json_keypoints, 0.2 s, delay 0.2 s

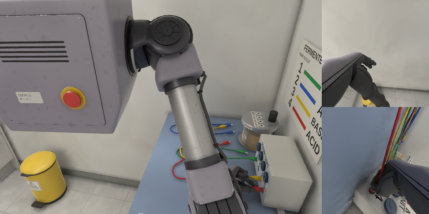R 128 -512 46, -20 -93 -30, 95 -11 -30, 0, tips 14 45 123, 21 52 125, 5 63 126, -12 42 56, -28 39 51. L 571 242 290, 7 -3 -100, -92 -38 -6, 96, tips 15 12 123, 26 -105 124, 5 -106 125, -16 -106 122, -40 -102 103. Base. Camera -419 -249 713, 86 10 -50, 9 -100 -4
{"right": {"points": [152.6, -400.1, 82.0, 118.5, -510.7, 48.7, 137.5, -513.0, 42.7], "thumb": [14.0, 45.4, 122.5], "index": [20.9, 51.9, 124.6], "middle": [5.0, 63.2, 126.4], "ring": [-11.7, 41.9, 55.7], "little": [-27.5, 39.2, 51.2]}, "left": {"points": [562.7, 244.7, 409.5, 517.9, 219.5, 286.6, 624.9, 263.7, 293.2], "thumb": [15.0, 12.0, 123.1], "index": [25.9, -105.4, 124.4], "middle": [5.0, -106.2, 125.3], "ring": [-16.1, -106.3, 121.7], "little": [-39.7, -102.0, 103.2]}, "base": [0.0, 0.0, 0.000]}

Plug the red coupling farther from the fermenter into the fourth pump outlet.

{"right": {"points": [146.1, -405.2, 78.4, 111.1, -515.9, 46.5, 129.9, -518.3, 40.4], "thumb": [19.3, 70.4, 109.8], "index": [19.9, 38.7, 118.6], "middle": [5.0, 42.0, 118.1], "ring": [-11.7, 42.9, 55.7], "little": [-27.5, 40.2, 50.3]}, "left": {"points": [560.6, 240.0, 407.3, 515.5, 214.2, 284.5, 622.6, 258.5, 290.7]}, "base": [0.0, -0.2, 0.000]}
